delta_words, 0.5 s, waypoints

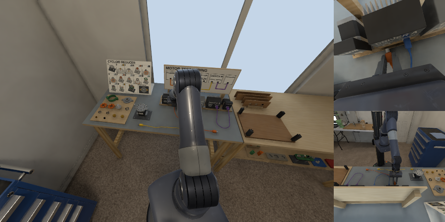R 64 708 715, 5 90 44, 99 1 -13, 17. Base. Camera 762, 0 74 67, 100 0 0

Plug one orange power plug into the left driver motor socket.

R right 3 away 12 tipaway 0 close 17 B500500500
